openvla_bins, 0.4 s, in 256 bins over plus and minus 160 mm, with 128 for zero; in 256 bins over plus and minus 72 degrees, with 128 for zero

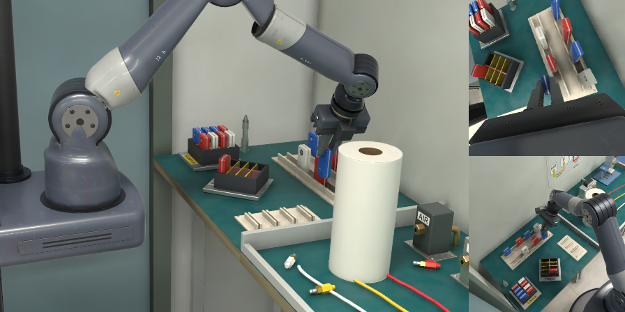R 202 -17 1704, -21 63 75, 95 -4 30, 15. Base. Camera 677, 3 -94 -34

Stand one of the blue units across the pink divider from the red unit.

61 114 148 125 158 151 27 128 128 128
